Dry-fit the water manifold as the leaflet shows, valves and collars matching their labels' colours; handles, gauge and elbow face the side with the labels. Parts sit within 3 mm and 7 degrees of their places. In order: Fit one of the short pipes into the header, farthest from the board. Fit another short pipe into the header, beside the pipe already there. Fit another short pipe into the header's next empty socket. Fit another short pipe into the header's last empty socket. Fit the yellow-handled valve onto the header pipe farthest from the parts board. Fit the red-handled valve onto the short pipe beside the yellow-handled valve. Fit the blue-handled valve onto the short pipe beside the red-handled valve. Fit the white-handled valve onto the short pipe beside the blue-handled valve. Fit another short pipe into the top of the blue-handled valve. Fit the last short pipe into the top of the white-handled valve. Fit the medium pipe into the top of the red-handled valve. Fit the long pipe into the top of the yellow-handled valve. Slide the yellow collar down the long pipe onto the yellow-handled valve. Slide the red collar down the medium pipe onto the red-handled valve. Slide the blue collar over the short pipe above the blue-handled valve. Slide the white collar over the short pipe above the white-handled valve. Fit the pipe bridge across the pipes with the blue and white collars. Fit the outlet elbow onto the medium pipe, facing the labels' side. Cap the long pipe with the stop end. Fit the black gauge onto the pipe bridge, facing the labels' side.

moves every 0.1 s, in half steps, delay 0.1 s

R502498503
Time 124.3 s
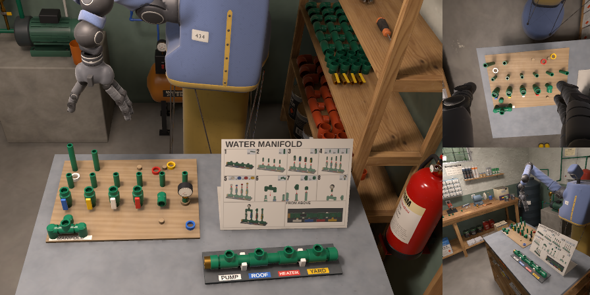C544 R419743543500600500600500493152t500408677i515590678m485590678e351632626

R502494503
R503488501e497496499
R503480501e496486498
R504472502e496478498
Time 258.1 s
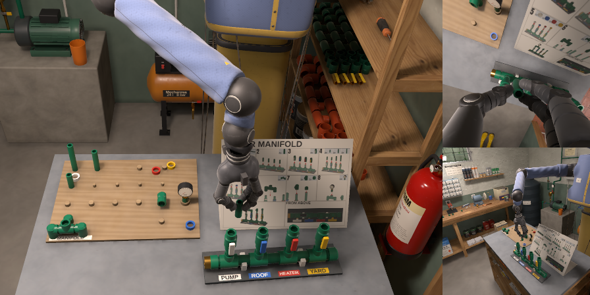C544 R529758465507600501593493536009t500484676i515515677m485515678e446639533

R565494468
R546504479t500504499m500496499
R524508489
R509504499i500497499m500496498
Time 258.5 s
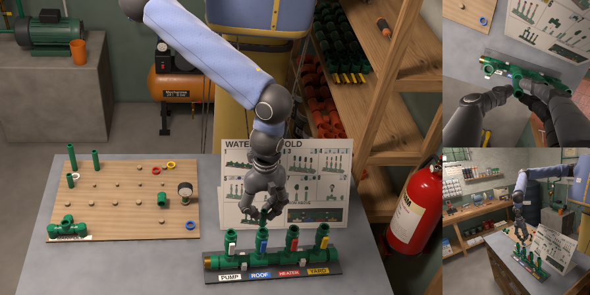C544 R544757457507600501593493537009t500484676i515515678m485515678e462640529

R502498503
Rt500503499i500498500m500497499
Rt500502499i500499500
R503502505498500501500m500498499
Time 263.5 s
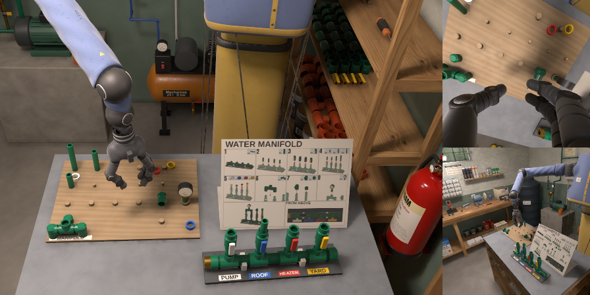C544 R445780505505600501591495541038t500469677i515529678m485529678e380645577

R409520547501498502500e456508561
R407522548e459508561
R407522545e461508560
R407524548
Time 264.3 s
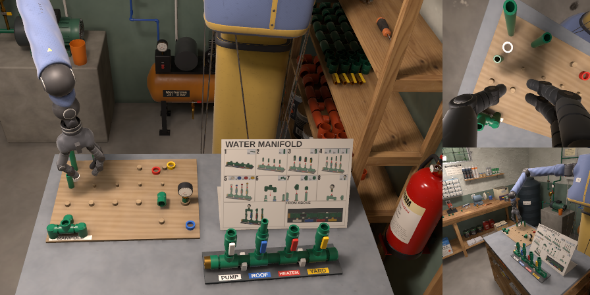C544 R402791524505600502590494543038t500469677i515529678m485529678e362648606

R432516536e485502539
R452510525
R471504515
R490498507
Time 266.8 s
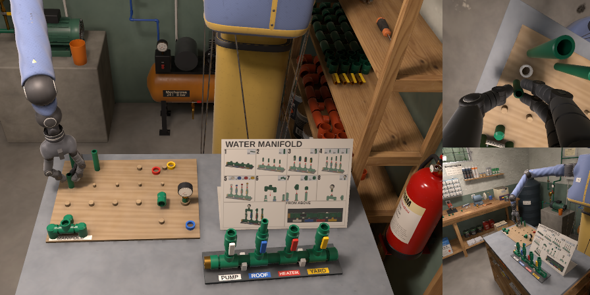C544 R387805531505600502590495543011t500483677i515517678m485517678e359654613

Rt500511496i500493498m500492497
R501494502t500507497i500495498m500494497
R501486502i500495499m500494498
R504476502t500506497i500495498e501488497
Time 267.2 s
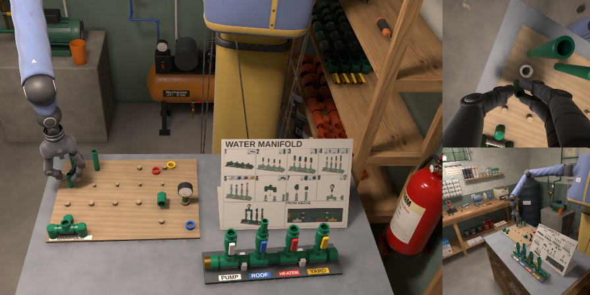C544 R387805531505600502590495543008t500486676i515515677m485516677e359654613

R504468502t500508497i500494498m500493498e498488501
R503464501e498488504
R502464503e497492507
R503466501t500508497i500494498m500492497
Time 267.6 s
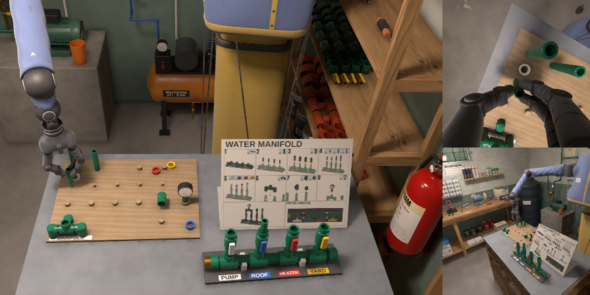C544 R387799531505600502590495543007t500486676i515515677m485516678e358651615

R502476503
R501480502
Rm500493498
hold
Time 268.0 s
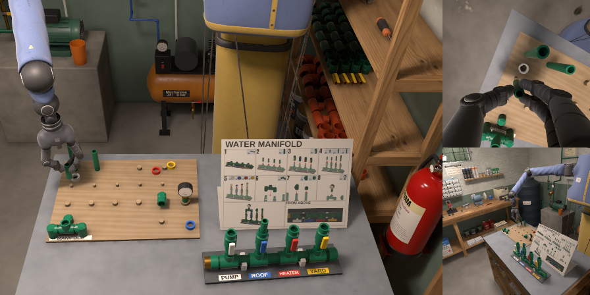C544 R387794531505600502590495543007t500486676i515515677m485516677e357649617

hold
R519492492
R537486483
R555480470t500507497
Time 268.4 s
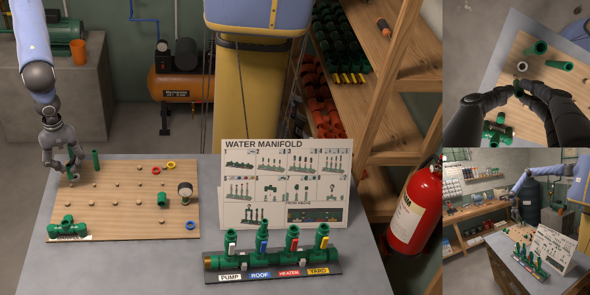C544 R390794529505600502590495543007t500486676i515515677m485516678e358649616

R571476462
R583472454i500495499e527494436
R590470451502502499500t500507498e534490429
R594468449e536494428
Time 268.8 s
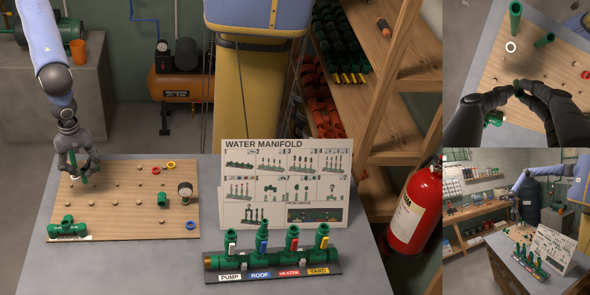C544 R406789520505600502590495543007t500486676i515515677m485516678e362648606

R594470449t500506498i500495498m500494498e539494428
R592470450i500496498m500495498e540496430
R592468450499502498500t500504498i500497499m500496499e544496432
R594468449i500498499m500497499
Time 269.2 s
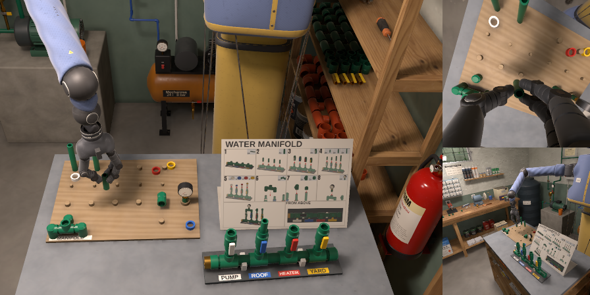C544 R426782509505600503591494542007t500485676i515515677m485516678e371645591

R592472450502502499500t500503499
R592472450e552496431
R594468446499502498500t500504499i500497499e555490434
R594466449
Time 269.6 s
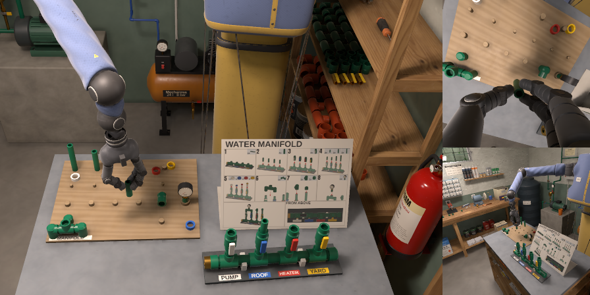C544 R446777497506600503591493540008t500485676i515515677m485516678e382644575

R594466449
R593472452500502500500
R594470449e570496439
R592470450e571490440
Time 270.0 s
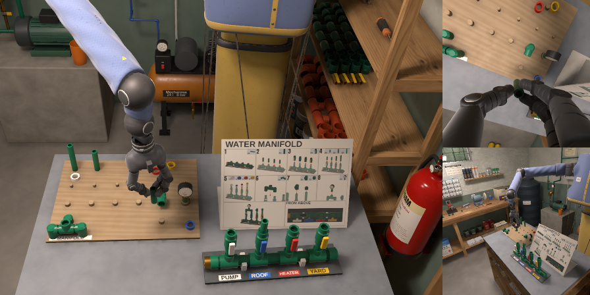C544 R467770486506600503592493539008t500485676i515515677m485516678e395642562

R592468450
R592466448499502498500t500503499i500498500
R594474449
R594470449500502500500
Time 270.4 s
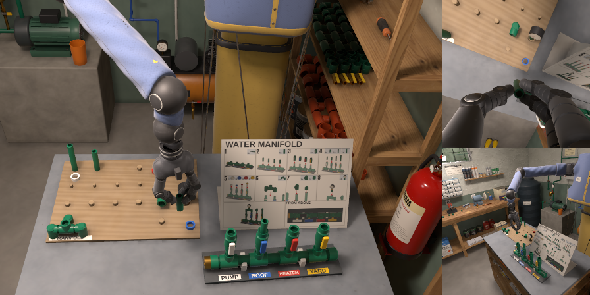C544 R487764474507600503592492538008t500485676i515515678m485516678e412640550

R592470450500502500500i500498499m500498499e592492450
R594472449t500502499
R592474450
R585480455
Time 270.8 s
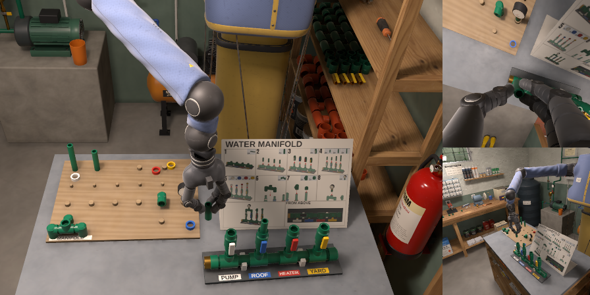C544 R507759462507600504592492537009t500485677i515515678m485516678e431639539

R575490462t500503499
R553498472497502499500t500505498i500497499m500496499
R534506482
R516506494
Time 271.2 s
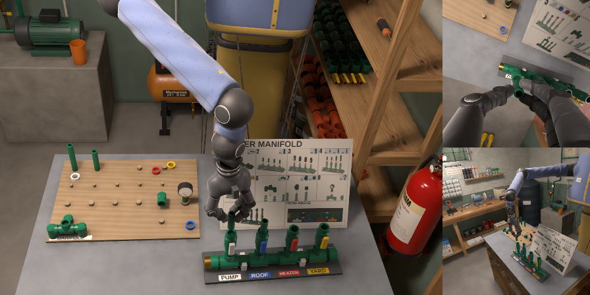C544 R521758454507600503593492537008t500485676i515515677m485516678e447639533

hold
hold
R502496503500500500500
hold
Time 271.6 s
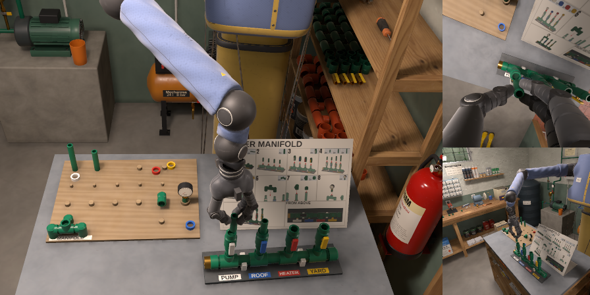C544 R522759454508600503593492537008t500485676i515515677m485516678e449640532

R502498503
R500504507
R499508513499500503500
R499512513
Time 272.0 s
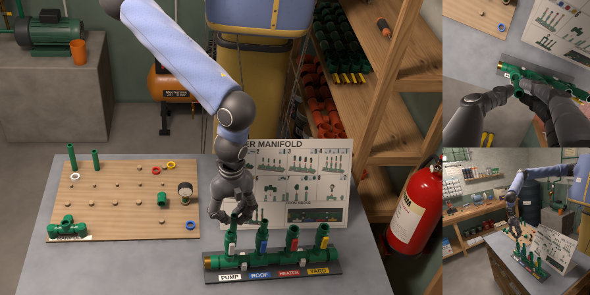C544 R522760455507600503593492537008t500485676i515515677m485516678e449641532

R499514510e506510498
R500514507e509508499
R502512503
R504514502
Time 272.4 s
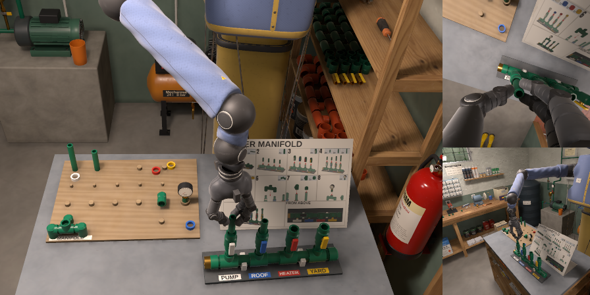C544 R522763456506600503593493537008t500485676i515515677m485516678e449641532

R503510501
R502516503t500504499m500497499
R501516502
R501514502
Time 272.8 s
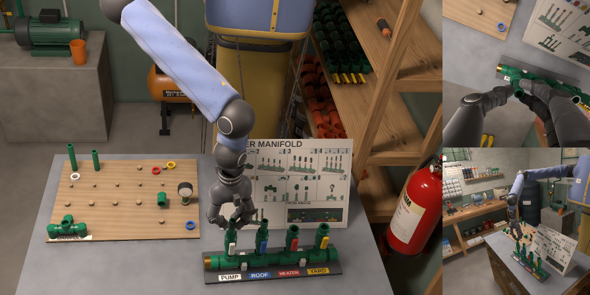C544 R522767456507600503593493537008t500485676i515515677m485516678e449644532

R501510502
R502506503t500503499
Rt500502499i500498499m500498499
hold
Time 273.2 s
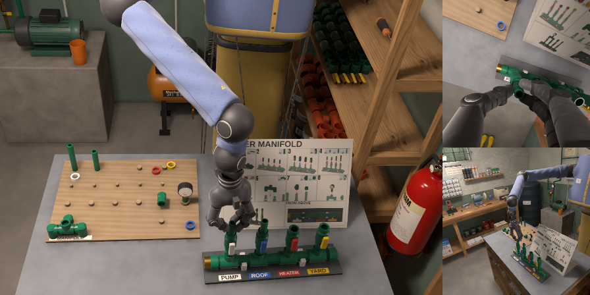C544 R522769456507600503593493537008t500485676i515515677m485516678e449645532

Rm500498500
Ri500499500
R502498503t500501500m500499500
Rt500499500i500501500m500501500
R501496502t500498500i500502500m500502500
R501494502t500496500i500504500m500504500
R502486503t500495500i500505500m500505500
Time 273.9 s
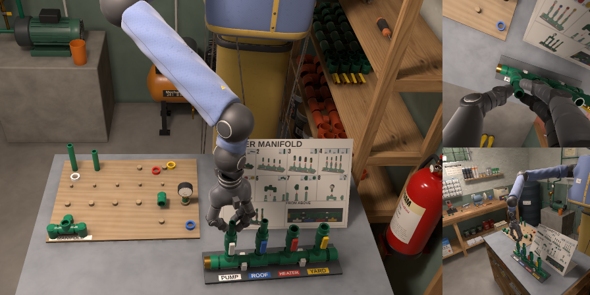C544 R522769456507600503593493537010t500484676i515516677m485517678e449646532

R502476503t500487500i500513500m500512499
R501464504t500488500i500511501m500509500
R497456509m500507500
R483460521
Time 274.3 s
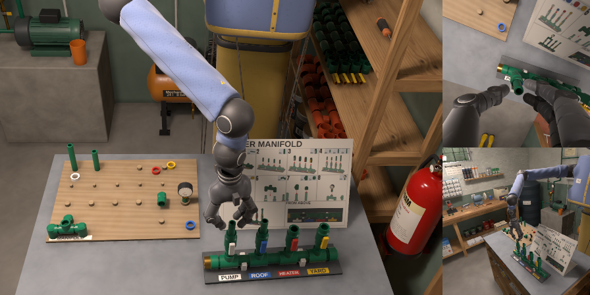C544 R521765456507600503593493537031t500473677i515526678m485527678e448643533

R465470533i500501500
R442482551501498502500
R430496564501494502500e421490534
R421506570500494500500e416494540
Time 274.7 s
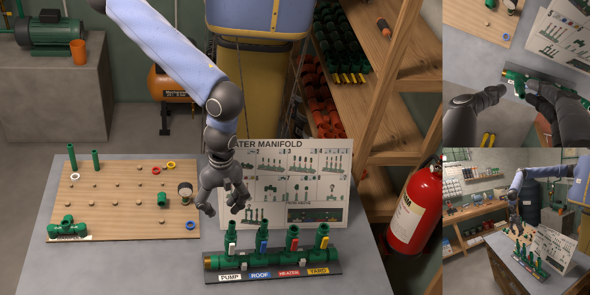C544 R513758463506600502593494537037t500469677i515529678m485529678e437639537

R420512571500494500500
R421516570
R423520571503494501500
R423520571503494501500
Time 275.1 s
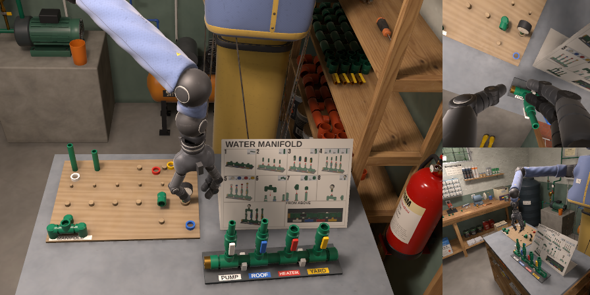C544 R495761478506600502591494541037t500469677i515529678m485529678e416638547

R421520570501494502500e423508554
R420522571501494502500e427506556
R421522572502494499500e430508561
R421522570502494499500
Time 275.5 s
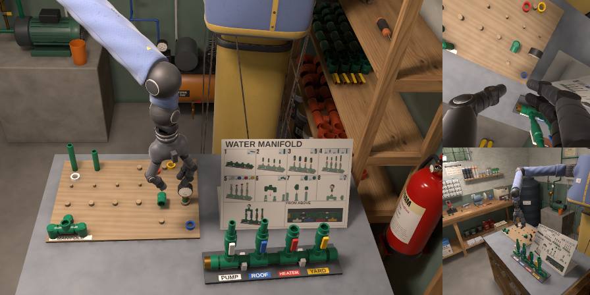C544 R477766493505600502589494545037t500469677i515529678m485529678e399639559

R421518570501496502500
R421520570501496502500
R423524571501494502500e438512568
R421522570500494500500e441508573
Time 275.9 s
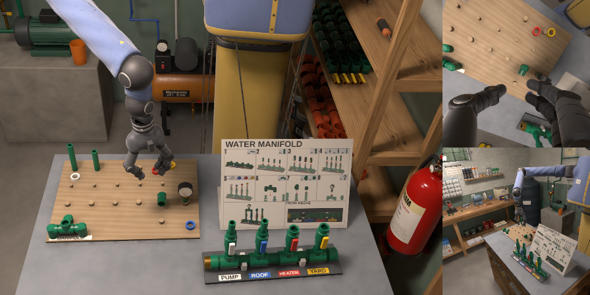C544 R459772508505600503587494549037t500469677i515529678m485529678e383642575

R423520568500494500500e445510576
R421524572501494502500e445518580
R421518570501494502500e448514583
R421520570500496500500e453512584
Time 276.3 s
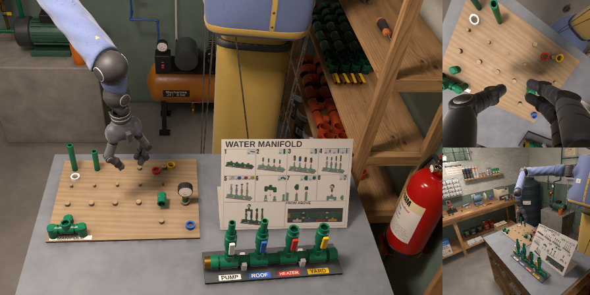C544 R440777523505600503585494553037t500469677i515529678m485529678e370644592

R421522570500496500500e454512589
R423520568501494502500e461510582
R423522568501494502500e465516584
R430518564e468512584
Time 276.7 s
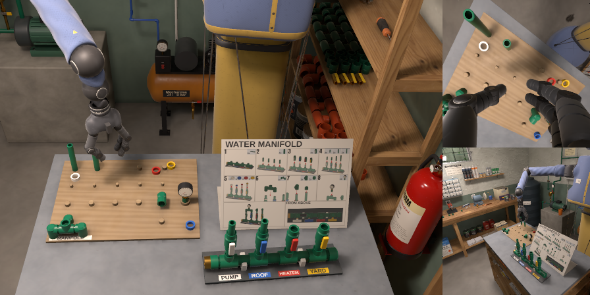C544 R422782538505600503582494556037t500469677i515529678m485529678e360646611

R436518560498498501500
R451512545
R466508532
R484502516501500502500
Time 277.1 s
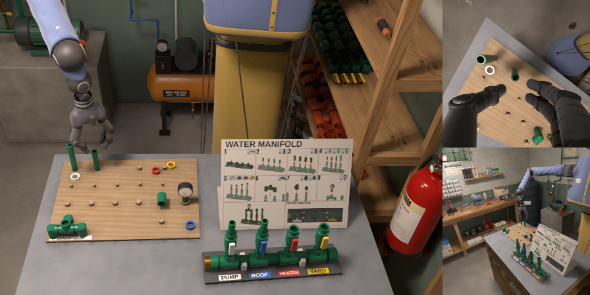C544 R408787550505600503581495558037t500469677i515529678m485529678e354648628

hold
hold
hold
R501506502t500504500i500496500m500496500e503496491
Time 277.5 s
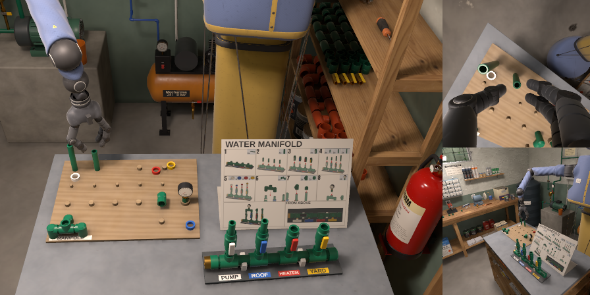C544 R405787552504600503581495558037t500469677i515529678m485529678e353649631

R502518503t500505500i500495500m500495500e503504491
R504526502i500495500m500495500e503518493
R504530502t500503499i500498499m500498499e503524493
R501526502t500511497i500492498m500492498
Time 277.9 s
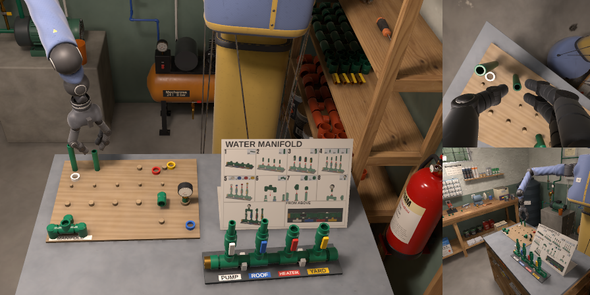C544 R406791552504600504581495558029t500473676i515525678m485525678e353650629

R501522502t500503499i500497499m500497499
R504516502t500509497i500493498m500493498
R504508502t500496502i500502501m500502501
R502502503
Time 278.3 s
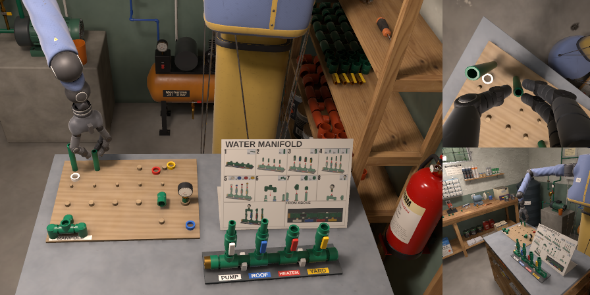C544 R406797552504600503581495558018t500480675i515520677m485520677e354653627

hold
Ri500502501m500502501
hold
Rt500504500i500497500m500497500
Rt500505500i500495500m500495500
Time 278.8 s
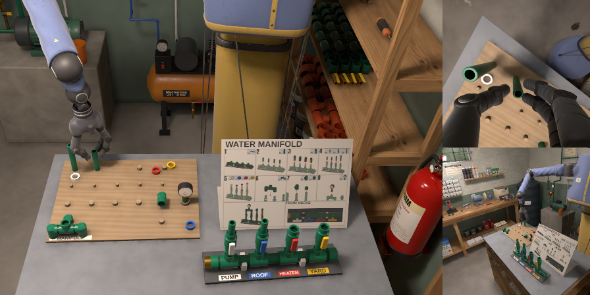C544 R406798552504600503581495558024t500476677i515523678m485523678e354653627

Rt500505500
Rt500505500i500495500m500496500
Rt500502499i500498499m500499499
Rt500510496i500492497m500492497
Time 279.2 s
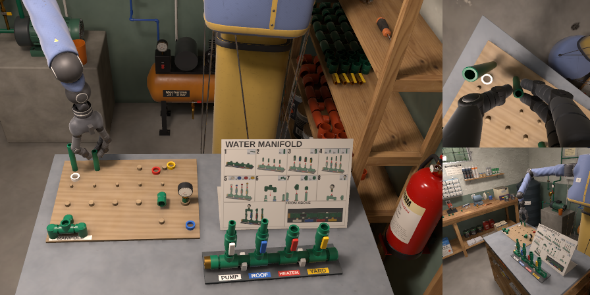C544 R406798552504600503581495558012t500482677i515517678m485518678e354653627

Rt500502499i500499499m500498499
Rt500508498i500494499m500494499
Rt500514495i500490497m500489497
Rt500518492i500487495m500486495
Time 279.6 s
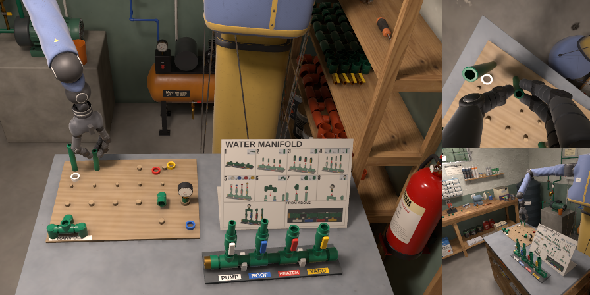C544 R406798552504600503581495558008t500485676i515515677m485516677e354653627

R503496501t500514493i500489496m500487495
R503490501t500512495i500491497m500489496
R501482502t500509497i500493498m500491497
R502472503t500508497i500494498m500492497
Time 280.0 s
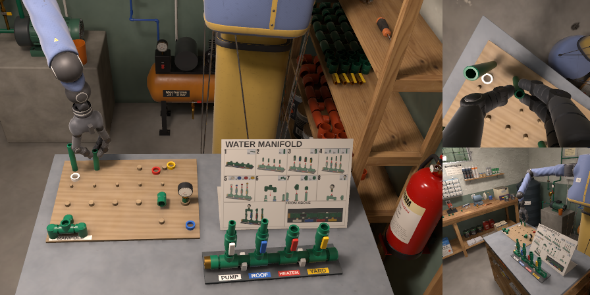C544 R406797552504600503581495558006t500486675i515513677m485516678e354653627

R502466503t500507497i500495498m500493497
R503462501t500506498i500497499m500494498
R503464501t500505498m500495498
R503470501t500504499i500498500m500496499
